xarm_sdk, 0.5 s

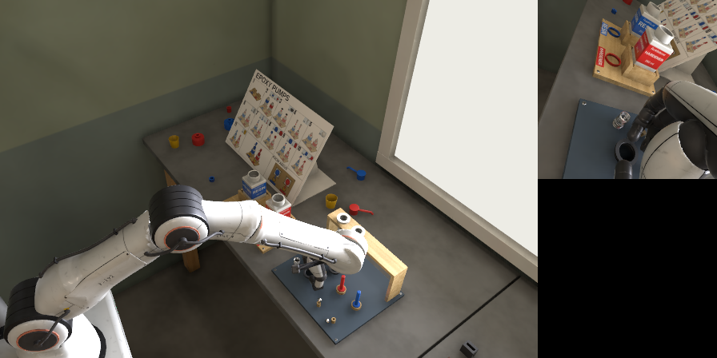R 702 0 832, -4 1 -100, 24 97 0, 16, tips 24 40 155, 24 93 157, 9 62 105, -14 57 94, -30 55 85. Base. Camera 241 -658 1942, 33 65 -68, 89 -46 -1
arm.set_servo_cartesian([702.1, 0.0, 831.6, -180.0, -2.1, 165.9])
arm.set_gripper_position(102)
arm.move_thumb(23.9, 40.0, 154.8)
arm.move_index(24.2, 93.5, 156.5)
arm.move_middle(9.1, 61.7, 104.9)
arm.move_ring(-13.7, 57.0, 93.7)
arm.move_little(-30.0, 55.2, 84.7)
base.move(0.0, 0.0, 0.0)

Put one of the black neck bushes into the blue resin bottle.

arm.set_servo_cartesian([702.1, 3.5, 865.2, -180.0, -2.1, 165.9])
arm.set_gripper_position(4)
arm.move_thumb(24.8, 42.8, 153.1)
arm.move_index(25.3, 89.0, 154.9)
arm.move_middle(9.1, 61.8, 96.9)
arm.move_ring(-14.2, 57.8, 86.6)
arm.move_little(-29.2, 56.7, 78.9)
